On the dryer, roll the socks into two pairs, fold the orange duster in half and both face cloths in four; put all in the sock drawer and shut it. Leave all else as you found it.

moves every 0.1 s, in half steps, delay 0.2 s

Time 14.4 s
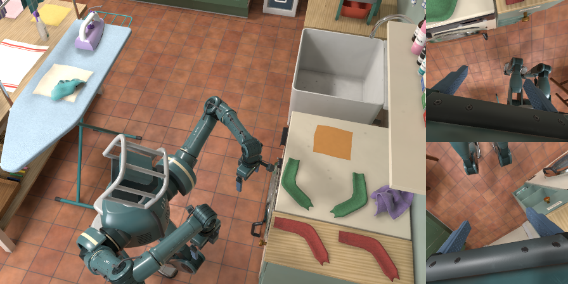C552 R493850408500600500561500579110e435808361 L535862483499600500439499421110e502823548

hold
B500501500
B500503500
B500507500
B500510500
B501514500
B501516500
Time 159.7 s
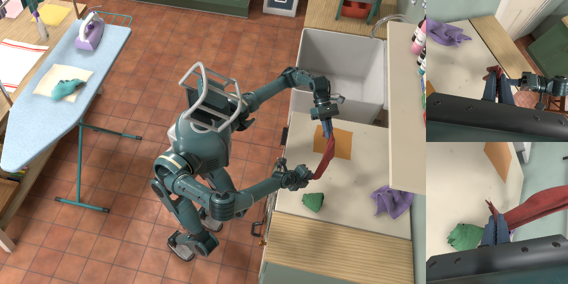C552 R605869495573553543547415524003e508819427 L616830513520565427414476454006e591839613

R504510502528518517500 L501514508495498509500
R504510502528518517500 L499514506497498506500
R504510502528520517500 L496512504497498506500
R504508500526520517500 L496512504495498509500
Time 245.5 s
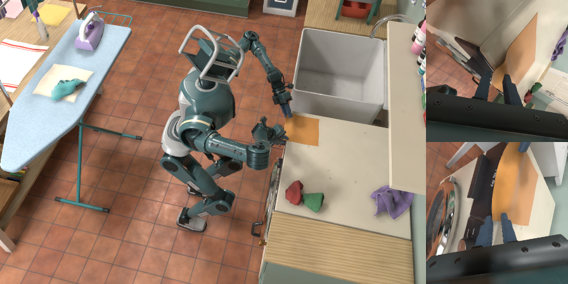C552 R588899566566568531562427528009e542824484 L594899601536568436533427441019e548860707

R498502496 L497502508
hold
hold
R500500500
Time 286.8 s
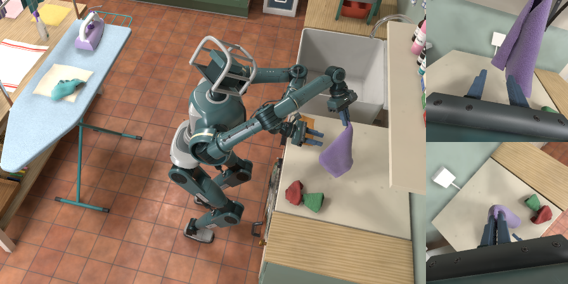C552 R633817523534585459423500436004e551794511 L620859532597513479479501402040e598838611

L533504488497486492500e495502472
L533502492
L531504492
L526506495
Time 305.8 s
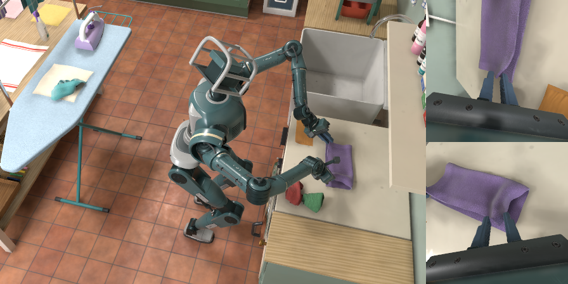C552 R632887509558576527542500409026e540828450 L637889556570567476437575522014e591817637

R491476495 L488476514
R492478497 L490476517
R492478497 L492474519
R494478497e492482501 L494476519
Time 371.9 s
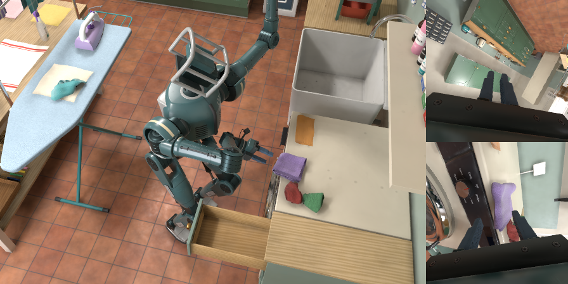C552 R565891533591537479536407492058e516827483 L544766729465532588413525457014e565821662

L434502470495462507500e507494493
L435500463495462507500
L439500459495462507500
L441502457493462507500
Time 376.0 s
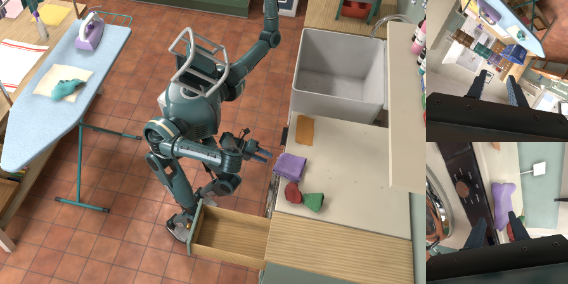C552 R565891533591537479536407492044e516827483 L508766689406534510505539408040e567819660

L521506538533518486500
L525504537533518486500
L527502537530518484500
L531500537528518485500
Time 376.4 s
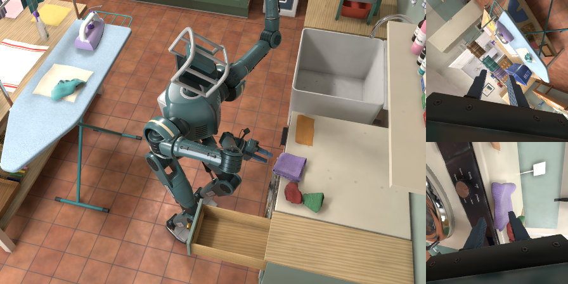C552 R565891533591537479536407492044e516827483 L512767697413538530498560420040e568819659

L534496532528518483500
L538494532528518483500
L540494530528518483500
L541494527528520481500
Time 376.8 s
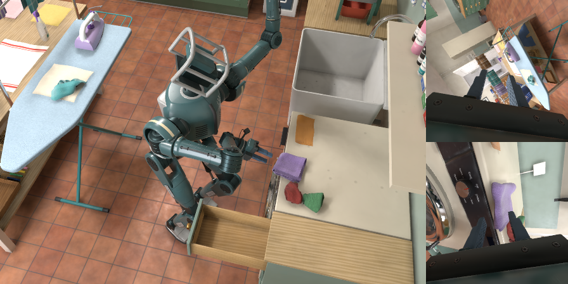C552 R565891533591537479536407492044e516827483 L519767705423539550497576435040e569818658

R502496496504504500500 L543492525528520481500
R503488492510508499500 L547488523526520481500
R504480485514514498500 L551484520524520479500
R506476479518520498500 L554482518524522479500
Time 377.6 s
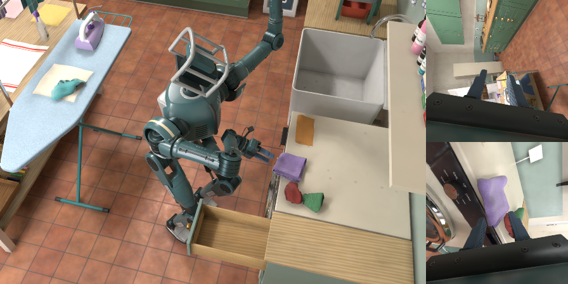C552 R566885527588539471530409471044e513826478 L540761714454531583507595469040e571819656

R500474462526524495500e484466484 L568474494520526480500e502502498
R497476458526526495500e481480474 L570472492520526480500e502502500
R495476456524526495500 L573474489520526482500
R491480455524524497500 L577474483518528482500
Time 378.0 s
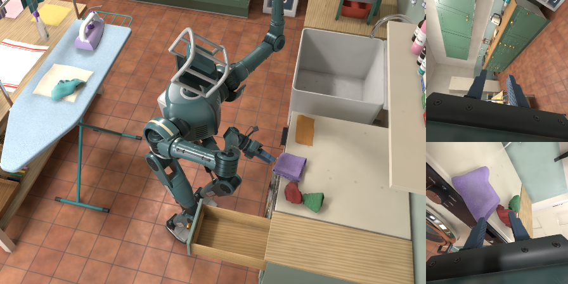C552 R566879519583542463520416450044e510820474 L554756713475523594517597481040e572819655

R488482453522522497500 L580472474516530482500
R486482449520520496500 L580470464516532482500
R485482443518520496500 L584474458516532482500
R483482438518520498500 L585478454514530484500
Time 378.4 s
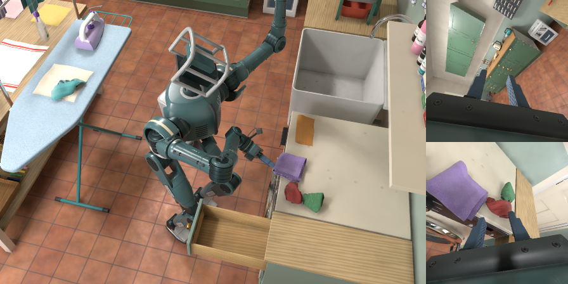C552 R564875509577547456508425434044e504820465 L571750709498512599527596490040e574820653

R482482432518518498500 L586482446512532486500
R479482428518518496500 L589484437511536489500
R479484424518520496500e432494452 L588486429509536489500e511506491
R477484422518520496500e428494452 L588490425509536489500
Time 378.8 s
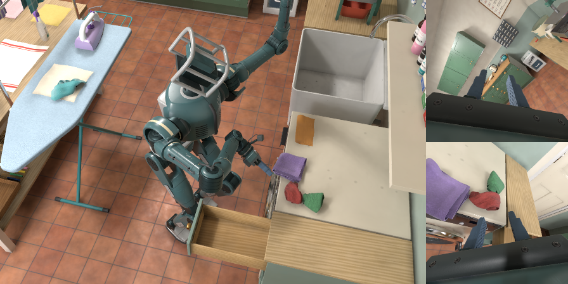C552 R560871496572552453497435424044e492820453 L590746698522500598535593492040e576822651

R476486420518518498500e422498455 L583494422507536491500
R474486418520518498500e416502458 L583498418505536493500
R474490418518518496500e419504465 L578506412504534496500
R474492418518520496500 L576512408502534498500
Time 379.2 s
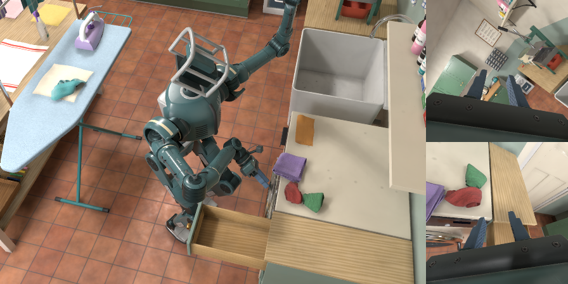C552 R555868479566557451484446417044e476820444 L608745681547493588539591487040e578823648

R474494420518520498500 L574518407502534498500
R475496424518518498500 L569520405502534498500
R475498426518518496500 L563524404500534500500
R476500430516516496500 L557530403496532502500
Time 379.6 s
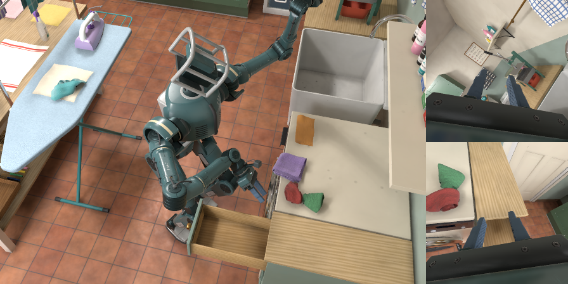C552 R550866461561562450471459414044e459822438 L625748662567490574537591479040e582826644

R472502435514514498500 L553536401496530504500
R468502435514514498500 L551540399496530504500
R462502438514514498500 L545542400495530505500
R458502438512514499500 L540544399495530505500
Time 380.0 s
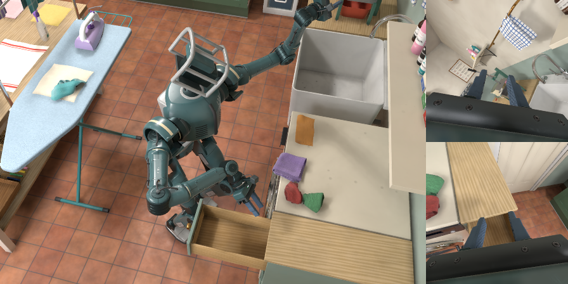C552 R544866447556567451460470413044e446825436 L637755641582493556529591470040e585829638

R455502441512514499500 L534550399493530507500
R451502443512514497500 L530554400493528509500
R447502444514514496500 L524554398493526509500
R443502444514514498500 L520556397491526507500
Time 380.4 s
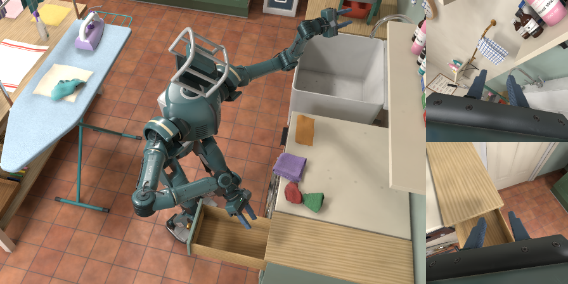C552 R535866434552571452451479415044e433827437 L645765619593499537517590460040e588834632

R441504445514514498500 L514556396489526507500
R439504447512514499500 L510558398489526509500
R438504449512514499500 L506558399489526511500e508526465
R438504451512512499500 L500560399487524512500e506526465
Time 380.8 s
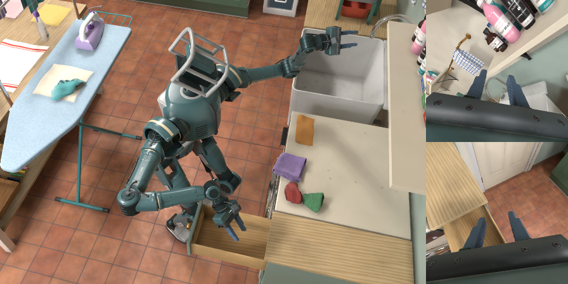C552 R523867422549574454442488419044e419830440 L648778597598506518503587452040e591840624

R440504453512512497500 L492560398487524510500
R442504456512512497500 L484560397487524510500
R454504467510510499500 L480560400485524512500
R469502477506506501500 L478560400486524514500
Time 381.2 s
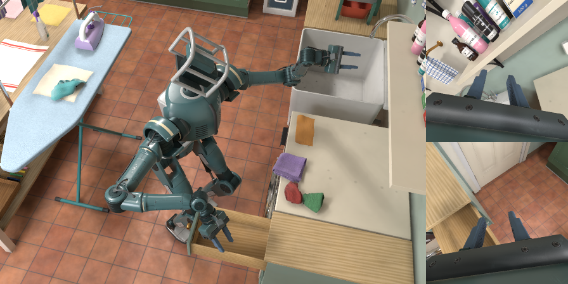C552 R510868411547577457435497424044e409832445 L648790575599515499488582445040e592846616

R484502488502504500500 L478560402486522514500
L474560402486522514500
L466560403486522514500
L461560406484522516500
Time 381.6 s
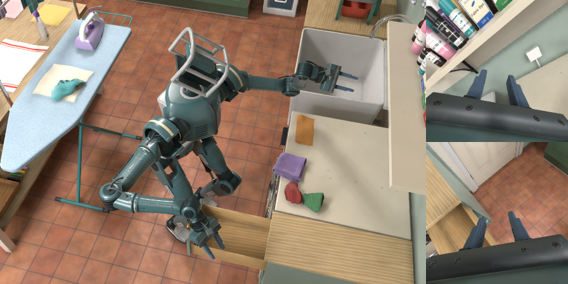C552 R504868407545579458432500427044e406833446 L643803554595523481470574440040e591854606

L455560411484520516500
L449562413484520518500
L446564416486520520500
L444564420486520522500
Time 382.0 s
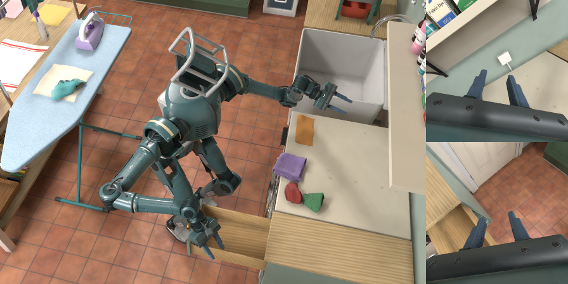C552 R504868407545579458432500427044e406833446 L634816535588530464453562437040e588863596

L441562428488518522500
L444556438488516522500
L454544453492512517500
L466532468493508511500
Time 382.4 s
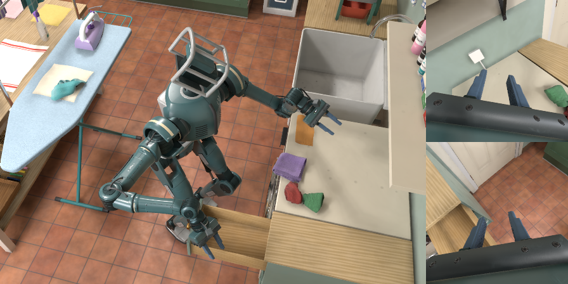C552 R505868407545579458432500427044e406833446 L621829518577539449436547440040e583871588

L482516484496504504500
hold
hold
hold
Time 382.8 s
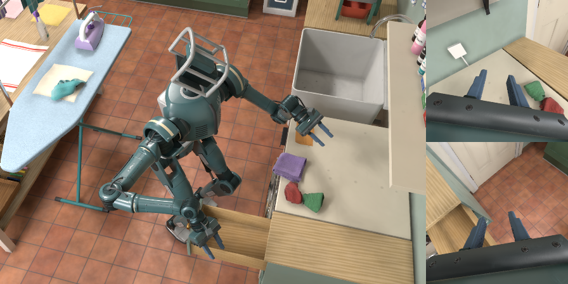C552 R505868407545579458432500427044e406833446 L615835513571542443430540441040e580874586

hold
hold
L502498500
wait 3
L501504510498496504540
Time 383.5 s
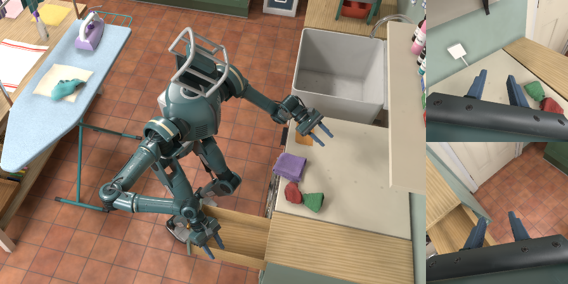C552 R505868407545579458432500427044e406833446 L616835513571542443430540441040e581874586

L500510520497492510540
L500516532496486517540
L499520542496482521539
L500526552495478523500
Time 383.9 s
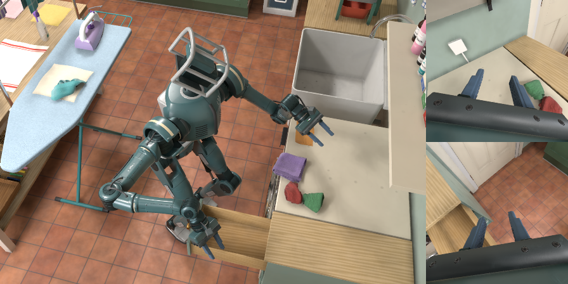C552 R505868407545579458432500427044e406833446 L616836517571546447431534437060e580875587

L501532556493476525500
L501536558493476527500
L501538560495476527500e496514521
L501538560495476527500e513498555
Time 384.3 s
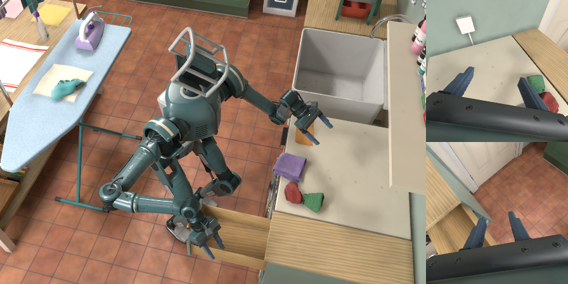C552 R505868407545579458432500427044e406833446 L616843528570556456437519424090e578878589

L501540562493474527500e525480590
L502542564495474525500e524474600
L502544564497478525500e513478591
L502550566501482526500e502484586
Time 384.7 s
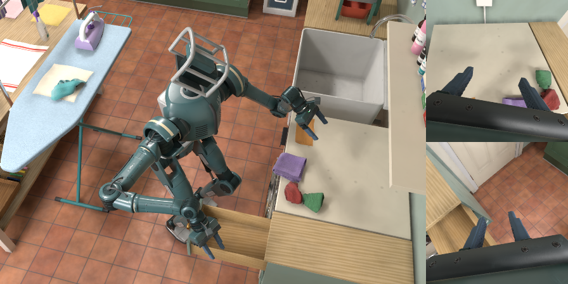C552 R505868407545579458432500427044e406833446 L616852542565568466450504413090e582875604

L502552572507486527500e496482589
L501560578509488527500e490474602
L504564582511490527500e482464617
L503566580511490527500e477448615
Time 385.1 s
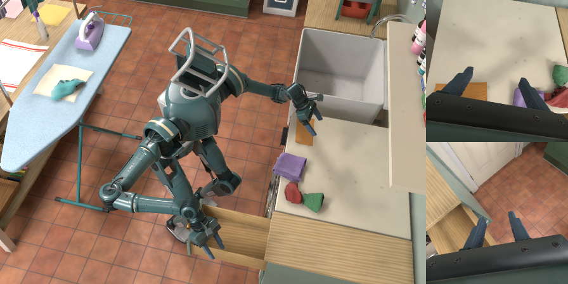C552 R505868407545579458432500427044e406833446 L616863557554580475460499408090e581871624

L503566576511488525500e474436606
L502564568511488525500e475444581
L501560560509490525500
L499556546507492523500
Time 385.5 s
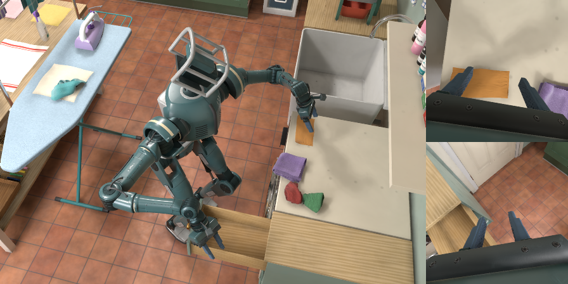C552 R504868407545579458432500427044e406833446 L617878573539591486468500405090e576859646

L500550534506492519500
L499544526506494513500
L498542520505496509500
L500536516503498510500
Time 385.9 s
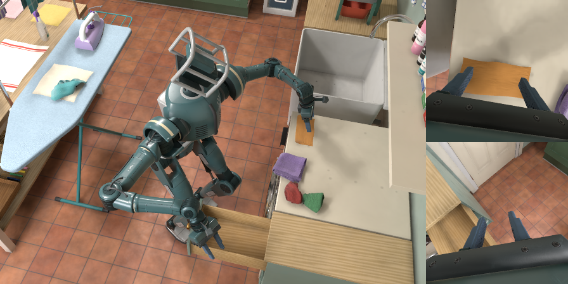C552 R505868407545579458432500427044e406833446 L617889581526596493473500404090e573858651

L499532512503498508500
L499522506501498506500
L500516502500498504500
hold
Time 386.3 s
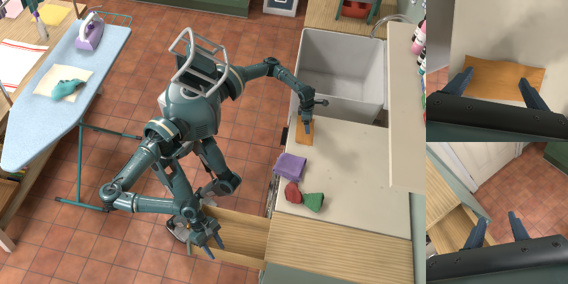C552 R505868407545579458432500427044e406833446 L617896584521598495475500403090e571858652

L500502500
hold
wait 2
L500504500
L500506500
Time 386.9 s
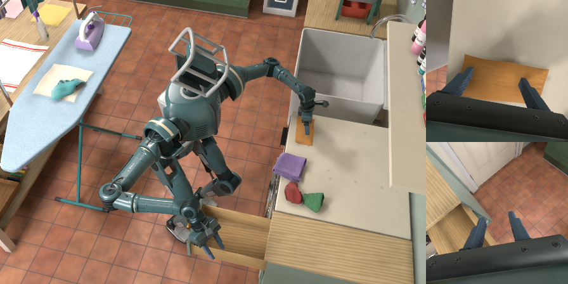C552 R505868407545579458432500427044e406833446 L617897584520598495476500403090e571859652

L500508500
L500510500
L500510500
L500508500
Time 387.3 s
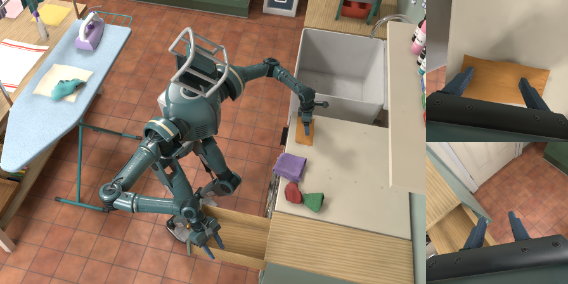C552 R505868407545579458432500427044e406833446 L617898584520598495476500403090e571859652

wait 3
L500502500
L500504500
L500506500500504500500
L500506502500510500500
L502506502500516502500
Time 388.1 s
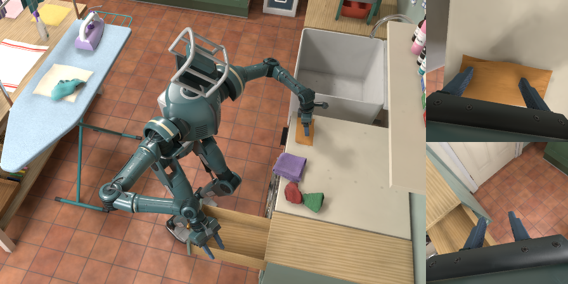C552 R504868407545579458432500427044e406833446 L617899584520598495475500403090e571859653

L502506502500520502500
L504506504500522500500
L505506505502526500500
L504506504500528500500
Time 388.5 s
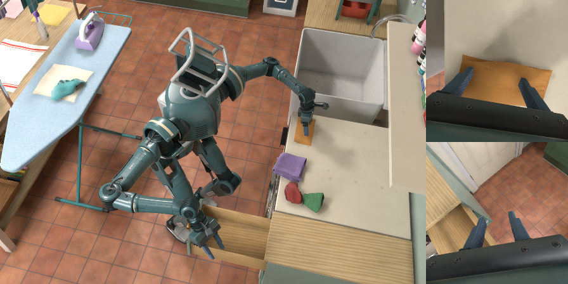C552 R504868407545579458432500427044e406833446 L617899584519598492464500407090e570857654

L502506504500526500500
L501506506502526502500
L503506506502526502500
L502506504500526500500
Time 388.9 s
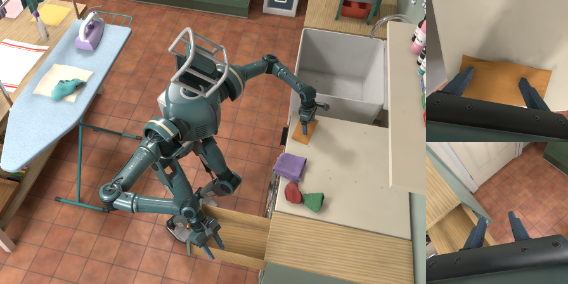C552 R504868407545579458432500427044e406833446 L618899585518598489447500415090e570855656

L502506504500524500500
L500506504500518500500
L500506502500512500500
L500506502502508500500
